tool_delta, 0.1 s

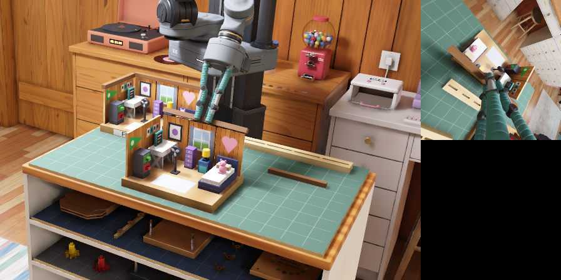R 24 513 1386, -24 86 -45, -37 -51 -78, 22. Base. Camera 681, 3 38 92, 100 -7 0

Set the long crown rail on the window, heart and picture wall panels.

R499499501500501500495 B500500500
